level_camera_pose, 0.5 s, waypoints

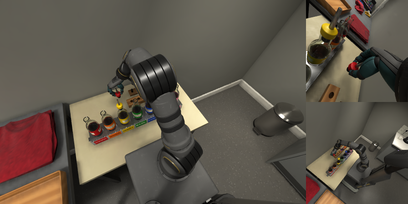R -188 552 431, 1 100 0, -97 1 -26, 21, tips 12 21 104, 18 55 106, 3 54 105. Base. Camera 732, 0 83 56, 100 0 0
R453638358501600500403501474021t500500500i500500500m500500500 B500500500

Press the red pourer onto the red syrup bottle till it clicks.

R434624332500600500403501474006t503525491i500482493m501492497
